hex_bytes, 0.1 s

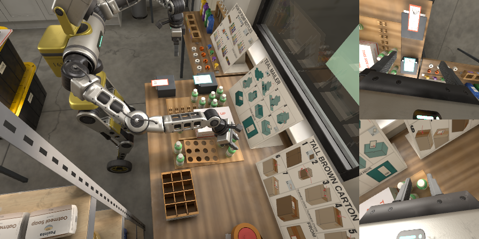R 287 800 403, 65 75 -15, -21 -1 -98, 41. L 2 654 893, 0 100 0, -8 0 100, 110. Base. Camera 948, 3 84 55, 100 -4 0

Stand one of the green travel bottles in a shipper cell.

7B77FF85180780B806A11800800800800800800000800800800
